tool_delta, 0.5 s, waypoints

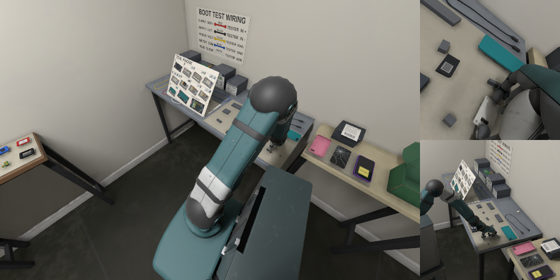R 361 681 520, -4 100 6, 78 0 62, 25, tips 17 19 106, 16 75 108, 6 44 67. Base. Head -59 50. Camera 1540, 0 77 64, 100 0 0

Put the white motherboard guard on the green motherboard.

R513495466500500501497t500502499i500497499m500500500 E500500
